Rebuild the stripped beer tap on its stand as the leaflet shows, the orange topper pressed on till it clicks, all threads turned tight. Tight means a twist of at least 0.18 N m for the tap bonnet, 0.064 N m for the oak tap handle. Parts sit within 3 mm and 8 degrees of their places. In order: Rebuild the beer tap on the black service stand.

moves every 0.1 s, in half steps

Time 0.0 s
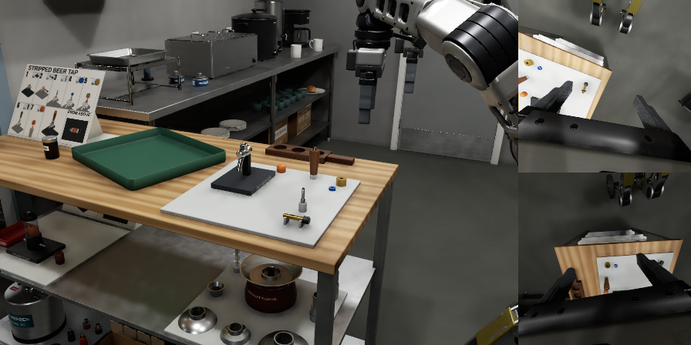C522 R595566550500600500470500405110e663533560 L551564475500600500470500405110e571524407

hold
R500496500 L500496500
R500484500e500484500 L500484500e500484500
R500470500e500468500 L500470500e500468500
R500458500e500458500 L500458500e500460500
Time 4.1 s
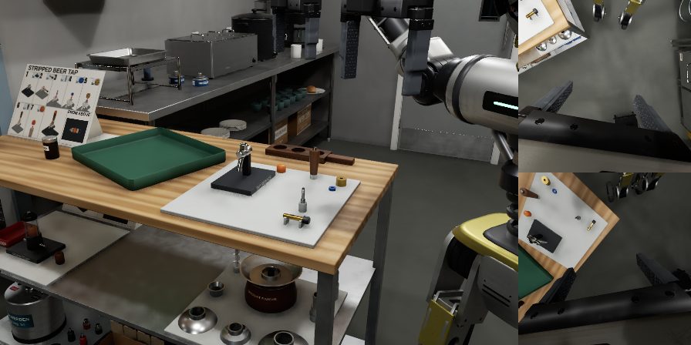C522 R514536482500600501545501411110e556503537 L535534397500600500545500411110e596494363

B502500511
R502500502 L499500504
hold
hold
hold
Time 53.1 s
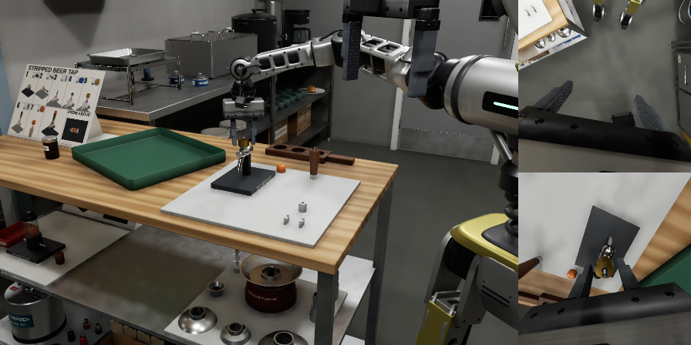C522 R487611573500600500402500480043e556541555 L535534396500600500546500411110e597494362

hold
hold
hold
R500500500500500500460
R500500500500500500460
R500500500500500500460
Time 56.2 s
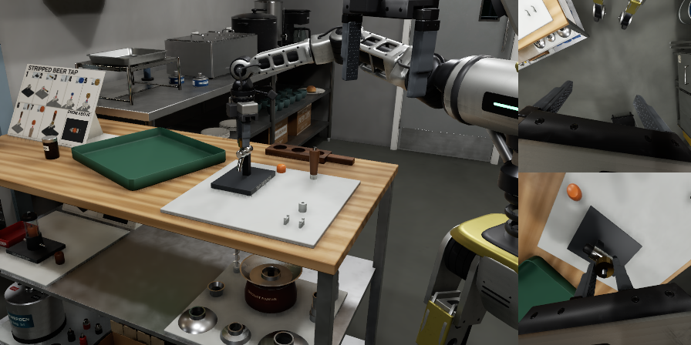C522 R487612573500600500530500405030e555539554 L535534396500600500546500411110e597494362

R503500503500560500500
hold
R502500501500506497500
hold
hold
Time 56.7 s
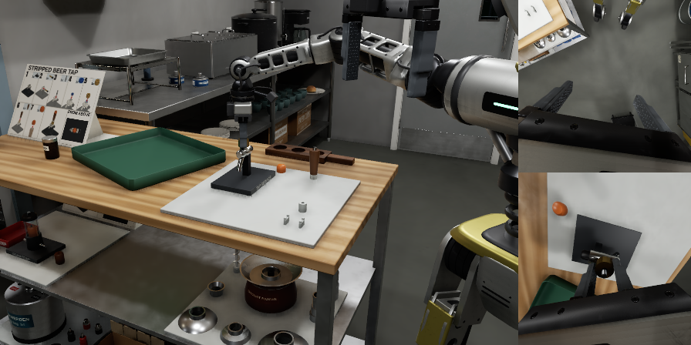C522 R487612573500600500503500400030e554539554 L535534396500600500546500411110e597494362

hold
R503500503500500500514
hold
hold
hold
hold
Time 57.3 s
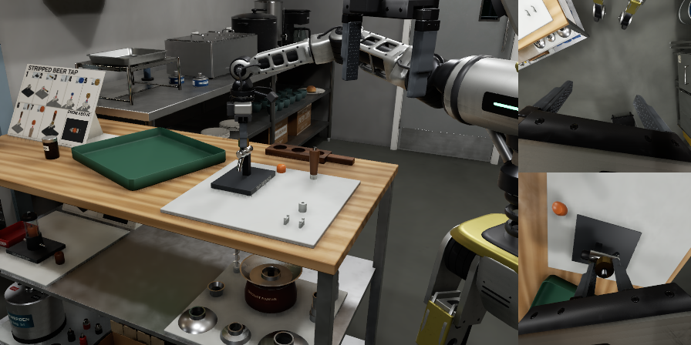C522 R487612573500600500503500400035e555539554 L535534396500600500546500411110e597494362

R502500501
hold
hold
R498500499500484500500
R500500500500456500500
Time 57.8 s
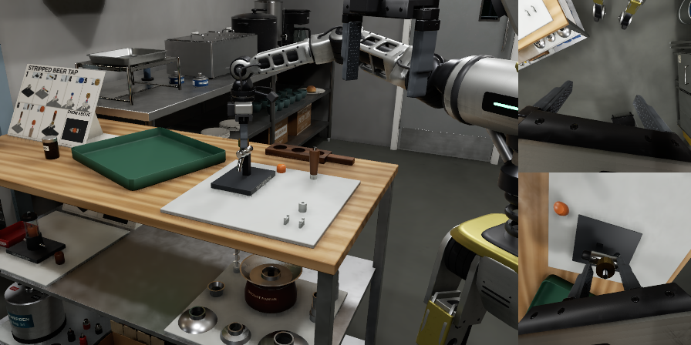C522 R487612573500600500508500400044e555539554 L535534396500600500546500411110e597494362

R500500500500426500500
R500500500500402500500
R500500500500390500500
R500500500500386500500
R500500500500386500500
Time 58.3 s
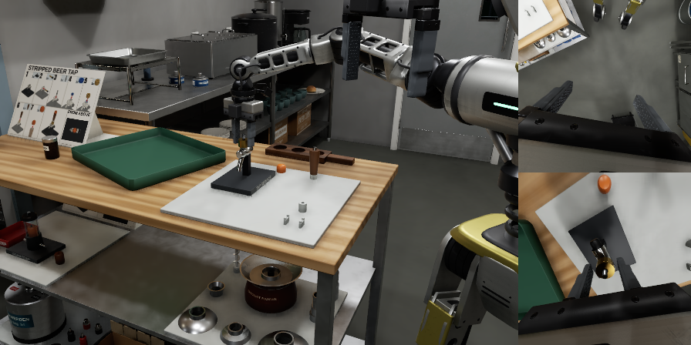C522 R487612573500600500583500444044e555540554 L535534396500600500546500411110e597494362

R500502500500386500500
R500502500500386500500
R500500500500386500500
R500500500500386500500
R500500500500386500500
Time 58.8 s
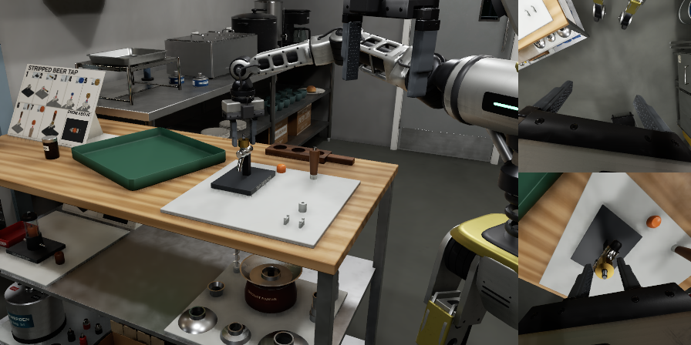C522 R487612573501600500588500547044e555540554 L535534396500600500546500411110e597494362

R500500500499386502500
R500500500499386502500
R500498500502386501500
R500500500502386501500
R500500500500386500500
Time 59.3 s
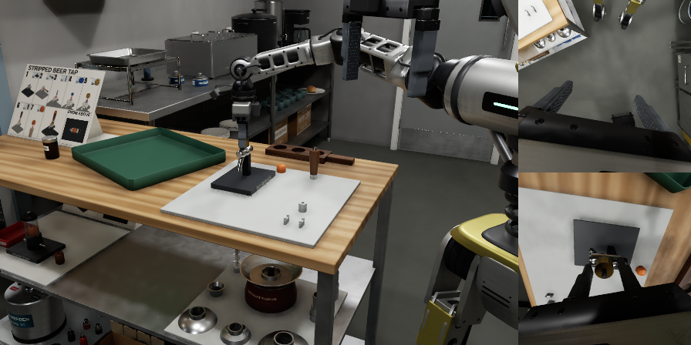C522 R487612573500600500500500600044e555540554 L535534396500600500546500411110e597494362

R500500500500386500500
R500500500500386500500e503508503
R500500500500386500500
R498500499500386500500
R502500501500386500500
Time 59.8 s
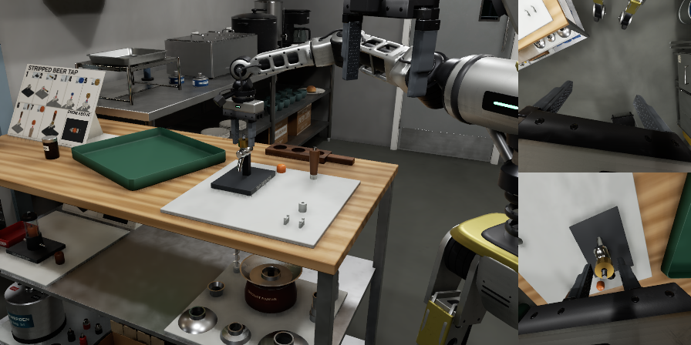C522 R487612573500600500412500547044e555541555 L535534396500600500546500411110e597493362

R500500500500396500500
R499500502500414500500
R500500500500442500500
R500500500500474500500
hold
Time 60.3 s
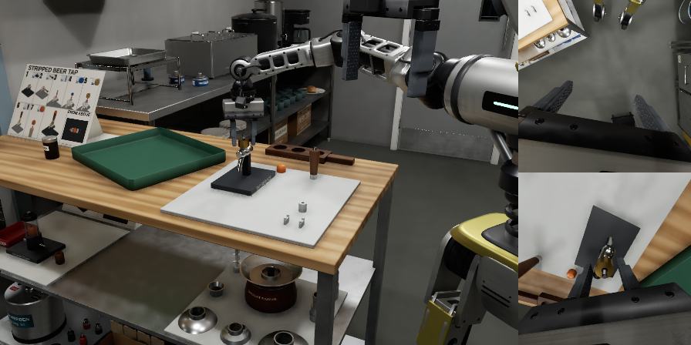C522 R487612573500600500402500482044e555542555 L535534396500600500546500411110e597494362

R500500500
R500500500500500500500
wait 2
R500500500500500500460
R500500500500500500460
R500500500500500500460
R500500500500500500490
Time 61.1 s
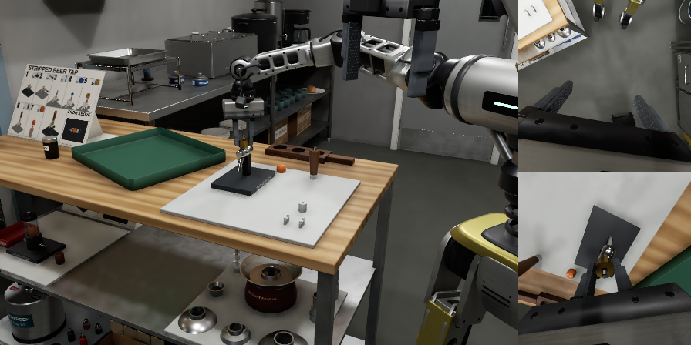C522 R487612573500600500402500482030e555542555 L535534396500600500546500411110e597493362

R500500500500516500490
R500500500500544500490
R500500500500574500500
R500500500500598500500
R500500500500610500500
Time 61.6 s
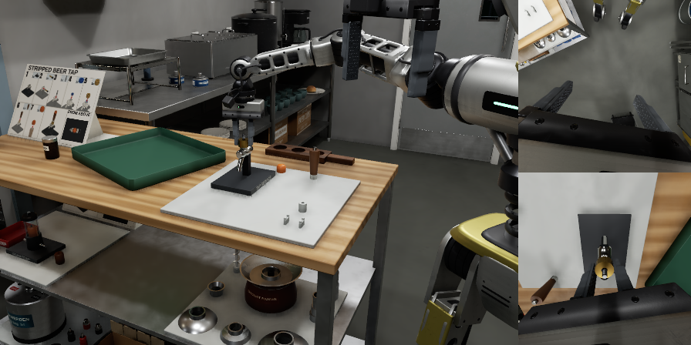C522 R487612573500600500405500533030e555541555 L535534396500600500546500411110e597493362

R500500500500614500500
R500500500500614500500
R499500502500614500500e499508502
R499500502500614500500
R499500502500614500500
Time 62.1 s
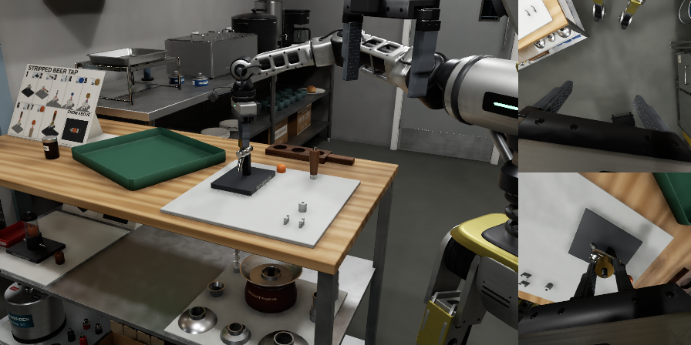C522 R488612573500600500484500599030e555541555 L535534396500600500546500411110e597494362

R499500502500614500500
R499500502500614500500
R497500503500616500500
R497500503500616500500
R497500503500614500500
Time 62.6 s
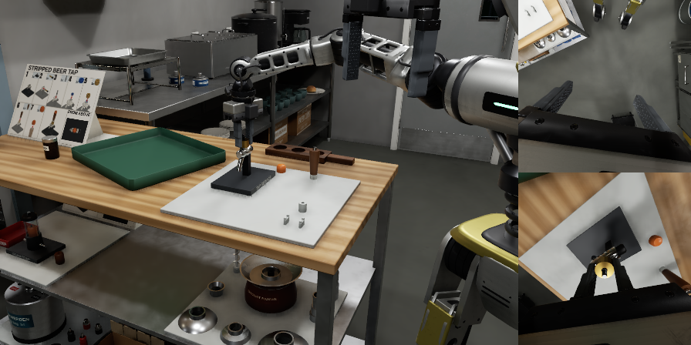C522 R487612572500600500580500560030e555540554 L535534396500600500546500411110e597494362

R499500504500614500500
R499500504500614500500
R499500504500616500500
R499500504500616500500
R500500503500614500500
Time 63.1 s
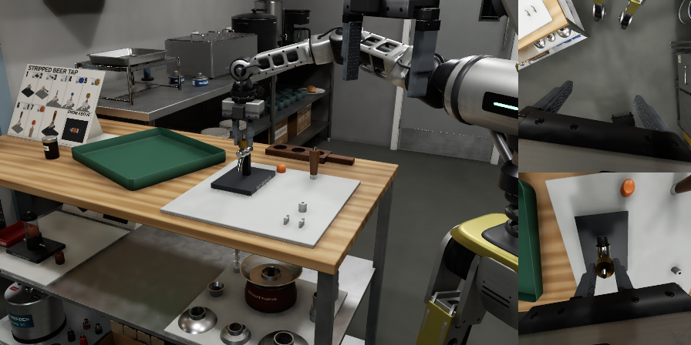C522 R487612572500600500591500458030e555539554 L535534396500600500546500411110e597494362

R502500504501614498500e502504501
R502500504501614498500
R502500504500604500500
R502500504500588500500
R503500503500560500500
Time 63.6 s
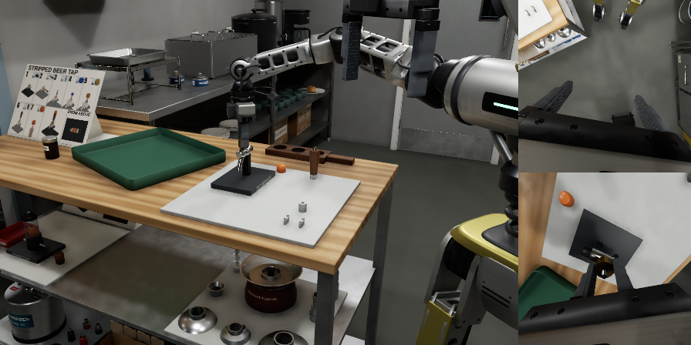C522 R487612573500600500515500401030e555539554 L535534396500600500546500411110e597494362

R502500501500526500500
hold
hold
R503500503500500497513
hold
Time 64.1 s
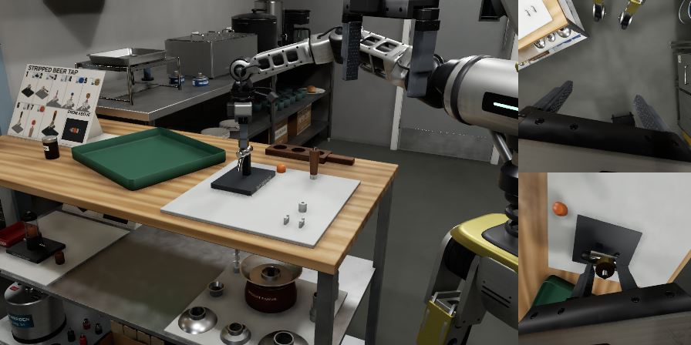C522 R487612573500600500503500400043e555539554 L535534396500600500546500411110e597494362

R502500501500500500500
hold
R498500499500494500500
R498500499500470500500
R500500500500442500500
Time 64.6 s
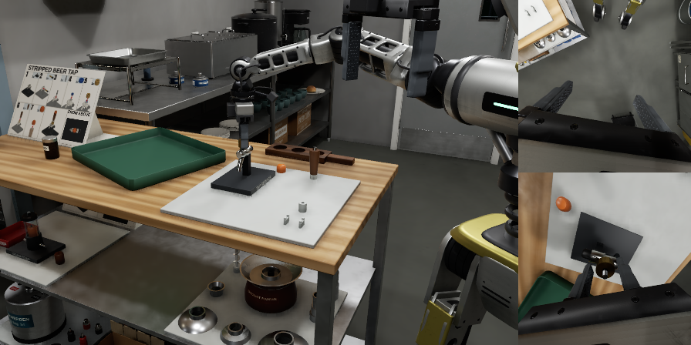C522 R487612573500600500519500402043e555539554 L535534396500600500546500411110e597494362

R500500500500416500500
R500500500500398500500
R500500500500388500500
R500500500500386500500
R500500500500388500500
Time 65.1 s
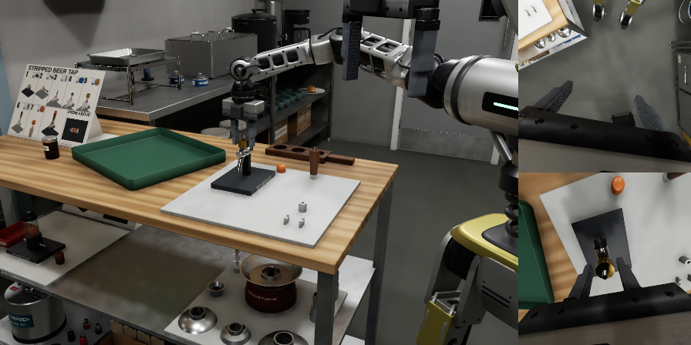C522 R487612573500600500592500462043e555539554 L535534396500600500546500411110e597494362

R500502500500388500500
R500502500500388500500
R500500500500388500500
R500500500500388500500
R500500500500388500500
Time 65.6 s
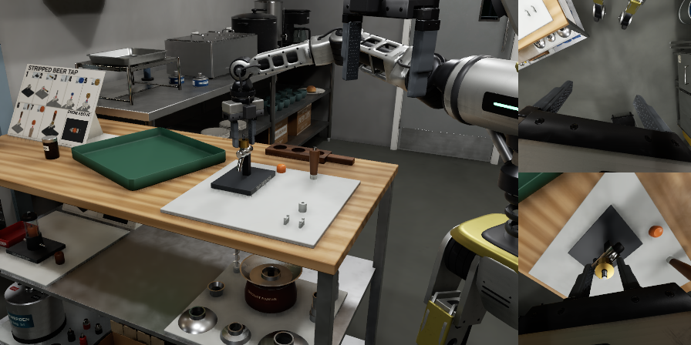C522 R487612573500600500585500553043e555540554 L535534396500600500546500411110e597494362

R500500500500388500500
R500500500499388502500
R500500500499386502500
R500498500502386501500e505506504
R500500500502388501500
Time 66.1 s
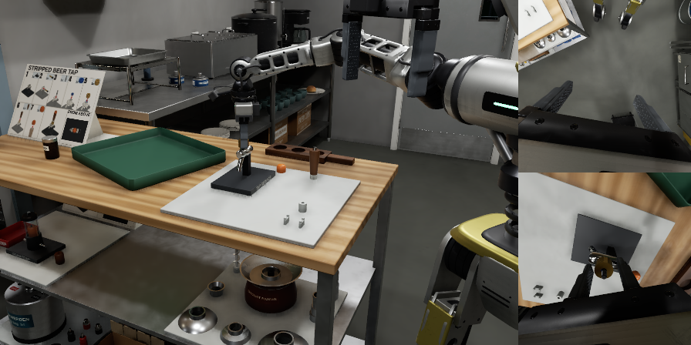C522 R487612573500600500483500599043e555541555 L535534396500600500546500411110e597494362

R500500500500388500500
R502500501500388500500
R500500500500388500500
R500500500500388500500
R498500499500390500500
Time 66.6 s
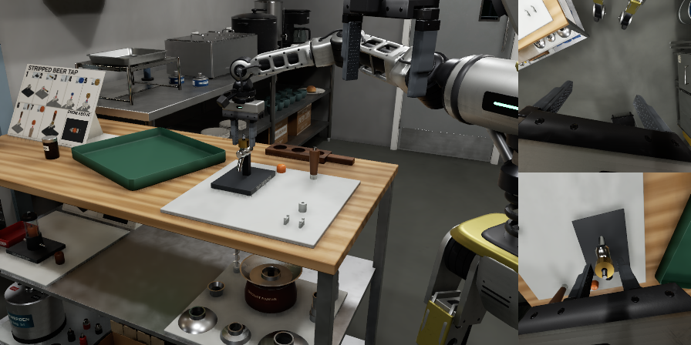C522 R487612573500600500406500533043e555541555 L535534396500600500546500411110e597494362

R500500500500406500500
R500500500500428500500
R500500500500458500500
hold
hold
